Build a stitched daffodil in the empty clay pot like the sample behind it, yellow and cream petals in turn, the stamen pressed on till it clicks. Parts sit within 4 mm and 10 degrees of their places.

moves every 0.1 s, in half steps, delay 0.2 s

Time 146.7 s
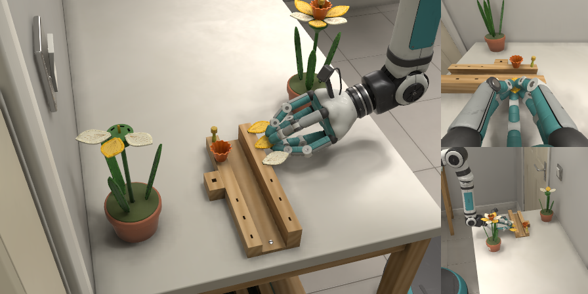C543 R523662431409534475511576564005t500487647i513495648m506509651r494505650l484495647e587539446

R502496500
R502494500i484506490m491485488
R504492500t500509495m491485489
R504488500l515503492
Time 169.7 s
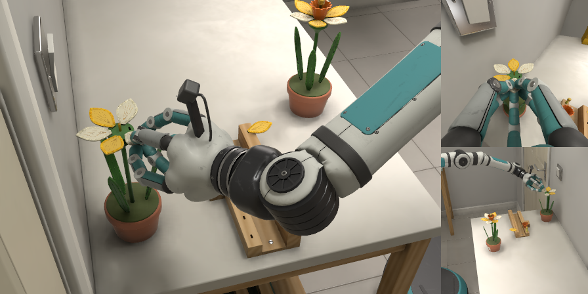C543 R472620383428528563556578529007t500487647i513496647m507512647r495505645l484496647e598564393

Rt500491500m505506500r492512502l492497500
Ri505498501l495498501
Rr497505501
Rm501501500l501500500
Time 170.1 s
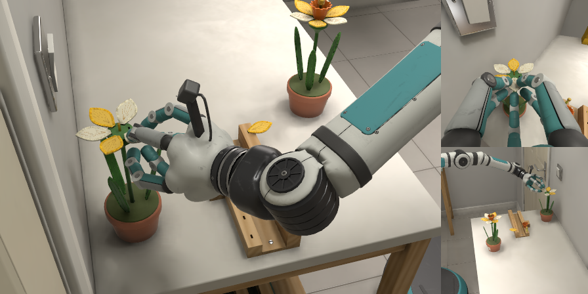C543 R472620383428528563556578529026t500477646i521493646m512517646r489515646l477493646e598564393

Rl502500500
Rt500501500
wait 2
R508494499
R517492494
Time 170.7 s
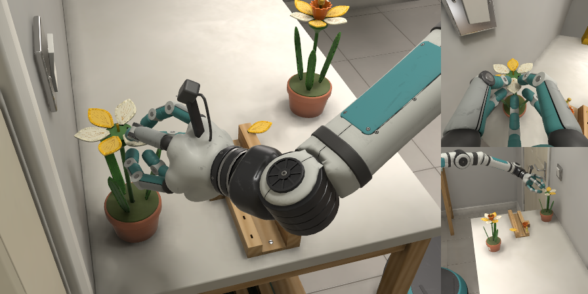C543 R472620383428528563556578529030t500477646i522493647m513519646r487518646l478493647e598564393

R528488485
R536488479
R545492488500496498500
R550500505500492498500
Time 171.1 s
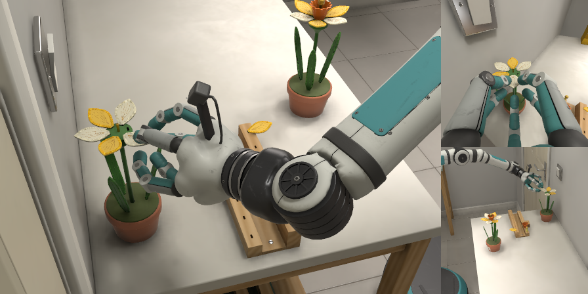C543 R477619379428528563556578529030t500477646i522493647m513519646r487518646l478493647e600557390

R553504515498490498500
R555514529498488496500
R558524544500486496500
R561532558500484496500
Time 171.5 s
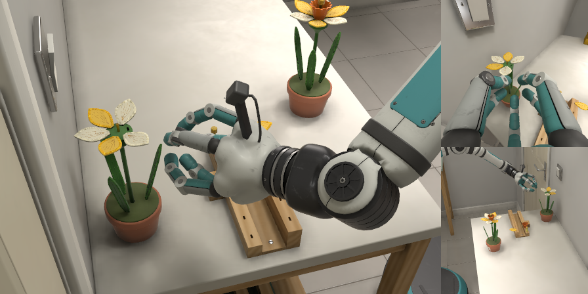C543 R488620381423529557554577533030t500477646i522493647m513519646r487518646l478493647e602538390

R564536566500484496500
R563538572501482494500
R561540574501482494500
R559542576501482494500
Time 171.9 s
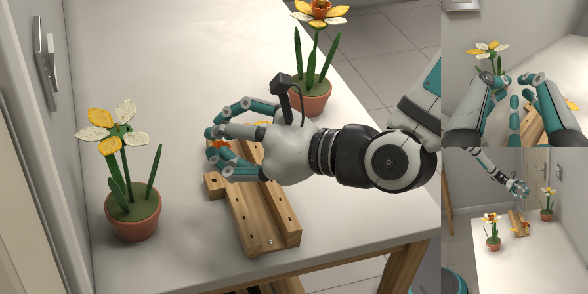C543 R501628394417531546552575541030t500477646i522493647m513519646r487518646l478493647e603525396

R555542578500482496500
R553542577500482496500
R553544577501482494500
R551544577501480494500
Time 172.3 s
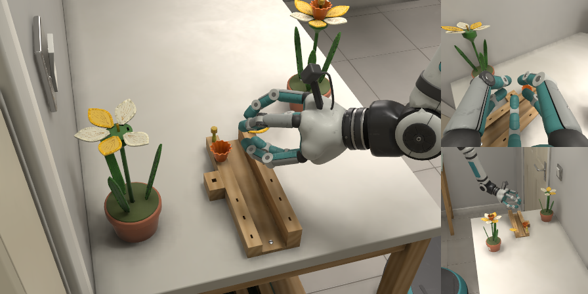C543 R513638410413534535548573548030t500477646i522493647m513519646r487518646l478493647e601521404

R547546579500480496500
R545548579500482496500
R543552578500482496500
R531552573500482496500
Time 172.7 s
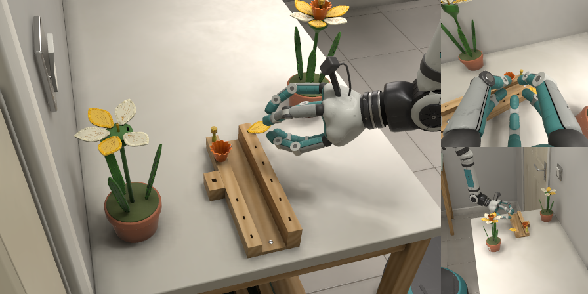C543 R523648427410538522543571555030t500477646i522493647m513519646r487518646l478493647e594524417

R518552566500482496500
R508540547500486498500
R504518522
R502502504
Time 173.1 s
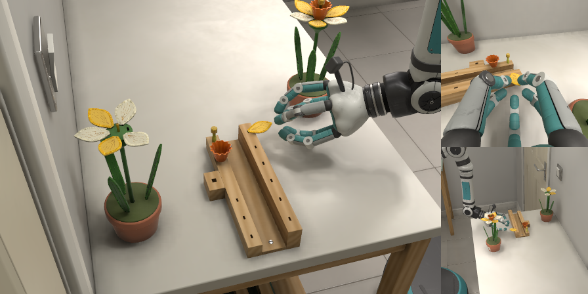C543 R528659440409540511538570561030t500477646i522493647m513519646r487518646l478493647e589533434

hold
hold
R500498502
hold
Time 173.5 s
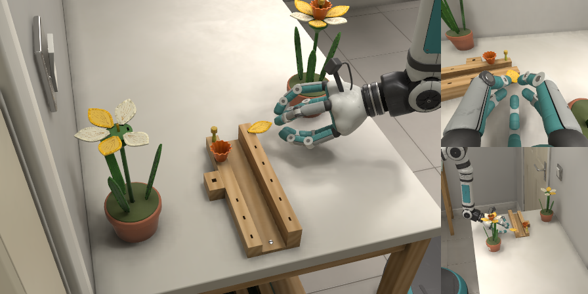C543 R528660440409540510537570561030t500477646i522493647m513519646r487518646l478493647e589533434

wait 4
R500500498
hold
hold
hold
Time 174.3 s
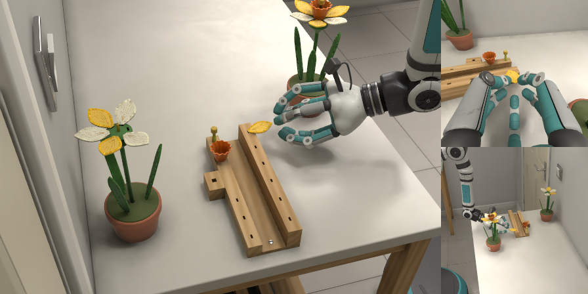C543 R527660440409540510537570561030t500477646i522493647m513519646r487518646l478493647e588533434

R498500502500498500500
R492500503498494498500
R482502504498488498500
R473502505496486500500t500501500i498501500m500499500r501499500l502500500
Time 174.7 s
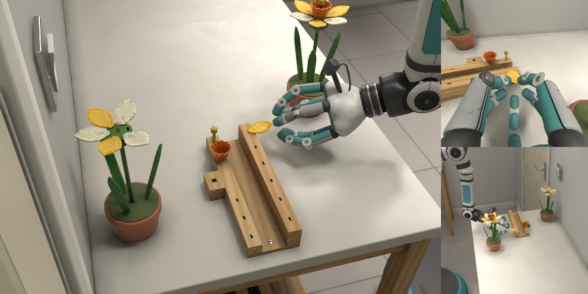C543 R526661440409541508537570561030t500477646i522493647m513519646r487518646l478493647e588533435

R473504505496486500500t500504500i495502500m498496500r503496500l505501500
R478504504498486502500i495502500l505502500
R488502503497488506500t500504500i494502499m497496500r503496500l505502500
R498500502497492508500t500504500i494502499m497496500r503496500l505502500
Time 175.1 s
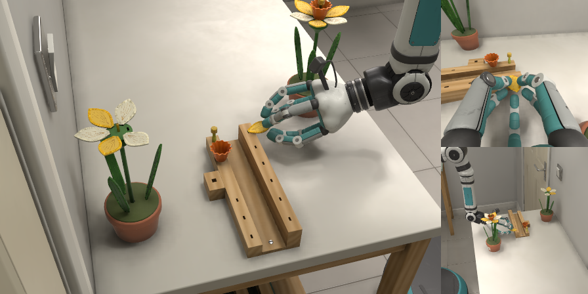C543 R521662441409541498530571564023t500480646i518494647m512516647r489516647l481494647e588535442

R502500500497496508500t500504500i495502500m497496500r503496500l505502500
R502498500499496508500t500504500i496501500m497496500r503496500l505502500
R502498502499498506500t500504501i499500500m500499500r503496500l506502500
R502500502500498504500t500505500i500500499r503496499l506502499
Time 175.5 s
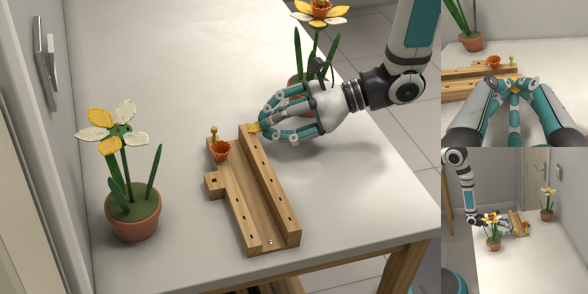C543 R520662441407535493523573564014t500485646i513496647m509513647r492511647l486496647e587538445

Rt500500499r503495499l507502499
Rt500499499r503495500l509502501
Rr503494501
Rt500502499m498498499r503494501l509502498
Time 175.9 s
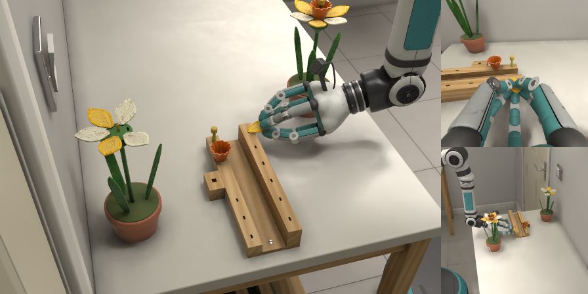C543 R520662441406534492521574564011t500485647i514495646m510513647r495509647l489497650e587539445

Rt500506497i494503497m495493496r503493494l512504490
Rt500510495i488504493m491488492r506489489l517506486
Rt500512494i486505491m490487490r507487487l520507484
R502494500i487505492l520506486
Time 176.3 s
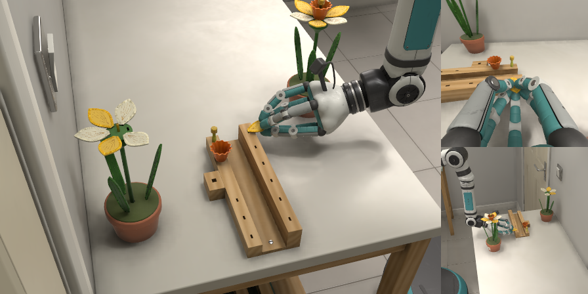C543 R520662441406534492521574564006t500487646i512496646m509512647r499505646l491497650e587539445

R502492500r505489492l520506487
R502488500t500509495
R504484500m491488492
R504480500
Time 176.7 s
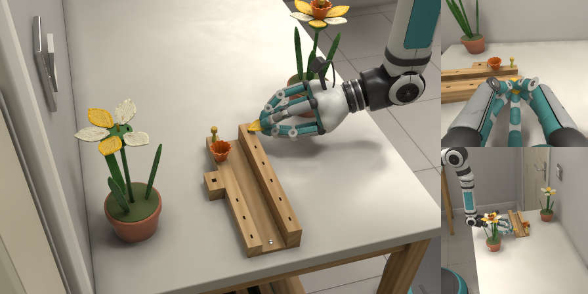C543 R520661441406534492521574564004t500488646i511496645m508511646r499505645l491498649e587538445

R500474500
R489456491500498502500
R480440476500496502500
R467430463498494502500
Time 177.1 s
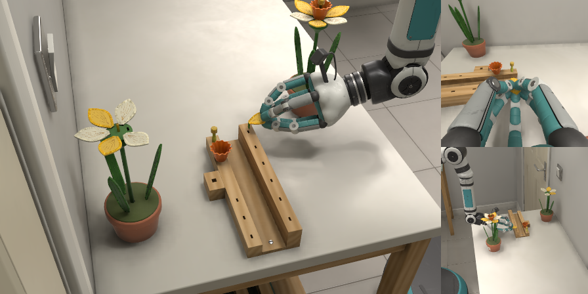C543 R519654440406533492521574564004t500488646i511496645m508511646r499505645l491498649e589532444

R458428452498492502500
R453432445500492502500
R449436443500492502500
R447438443500492502500
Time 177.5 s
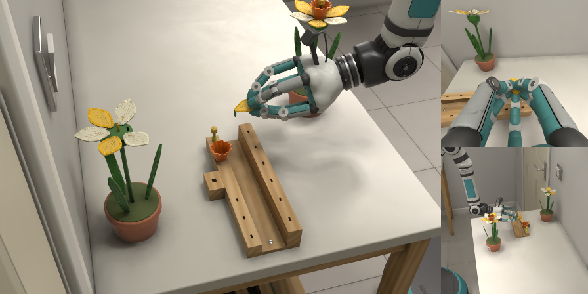C543 R512641431406532487517575564004t500488646i511496645m508511646r499505645l491498649e592523440

R445440443500492502500
R445444441500492502500
R443446440498492502500
R441448440498492502500
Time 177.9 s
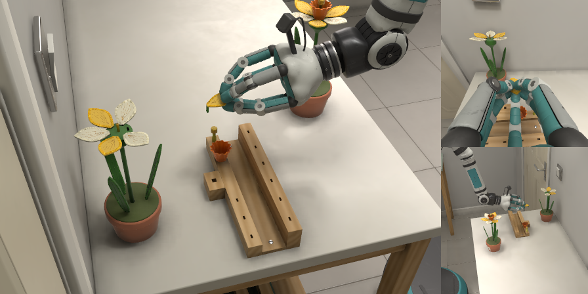C543 R499628418407531482512575565004t500488646i511496645m508511646r499505645l491498649e596515433

R439452442500492502500
R443462448500492502500
R448474455500494502500i489504493
R470484475
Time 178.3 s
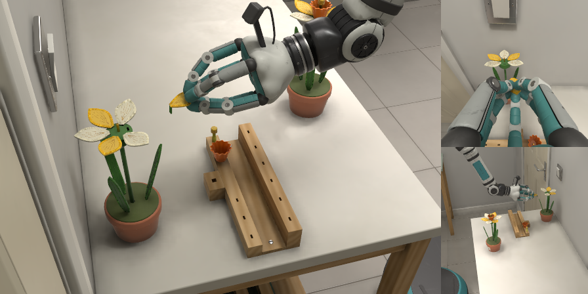C543 R486618405407530476507575565004t500488646i511496645m508511646r499505645l491498649e598513428

R493492493
hold
hold
hold
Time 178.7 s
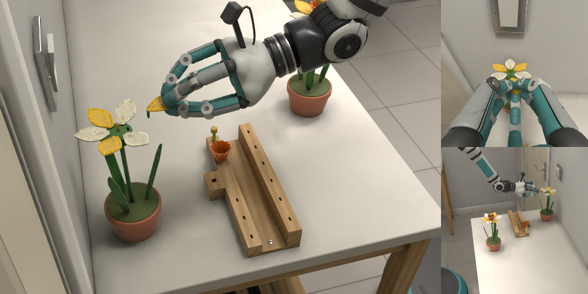C543 R480615400408529475506576565004t500488646i511496645m508511646r499505645l491498649e597514426

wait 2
R498498500
R492500497500502498500
R485500491501506494500
R477498486501508492500
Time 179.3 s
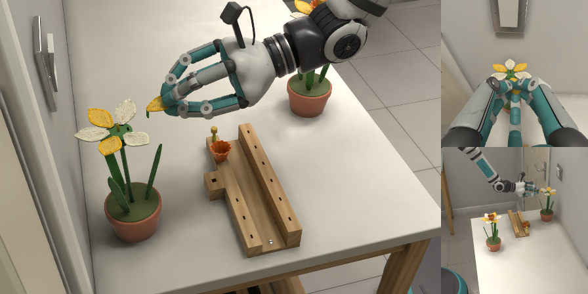C543 R479616399408530475507575565004t500488646i511496645m508511646r499505645l491498649e597515425

R475498484501510492500
R477500486503510494500
R485502491502506496500
R492506497500504496500
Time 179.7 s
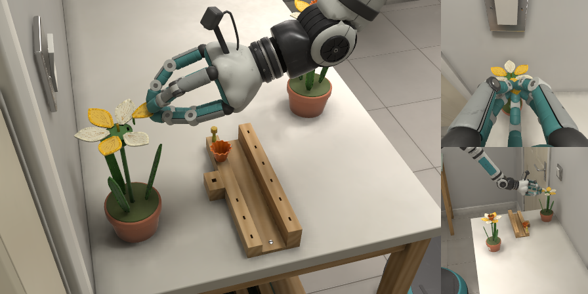C543 R475616396408535481514574565004t500488646i511496645m508511646r499505645l491498649e597516423

R498508500
R500508502500500500500
R502506502
hold
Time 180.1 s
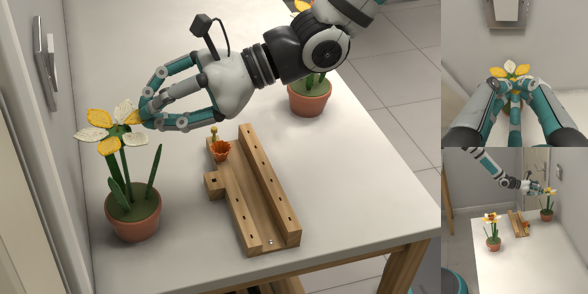C543 R473618395408537483517573566004t500488646i511496645m508511646r499505645l491498649e596519421

hold
hold
R502498502
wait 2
R502500502
R502502502
R502504502
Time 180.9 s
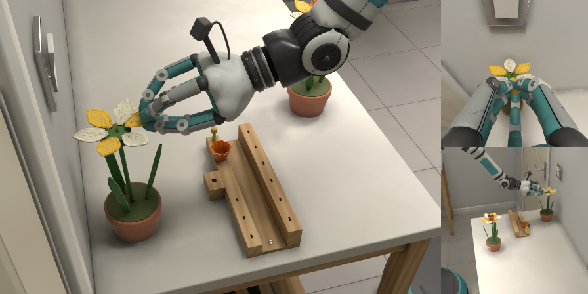C543 R473619395408537483517573566004t500488646i511496645m508511646r499505645l491498649e596519421

R502504502
R502504502
R502502502
hold
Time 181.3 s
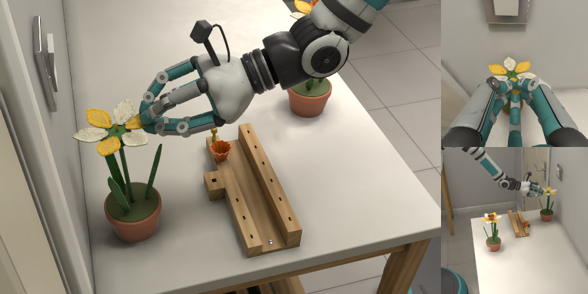C543 R473620395408537483517573566004t500488646i511496645m508511646r499505645l491498649e595520421

hold
hold
hold
hold
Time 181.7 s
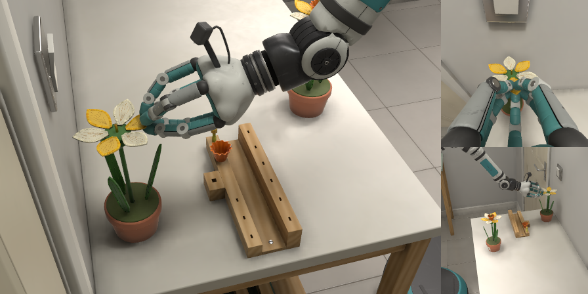C543 R473620395408536483517573566004t500488646i511496645m508511646r499505645l491498649e595520421

hold
R502498500500502500500
R508500497500510502500
R513502493497518506500
R515502489497524506500t500510494i489504494
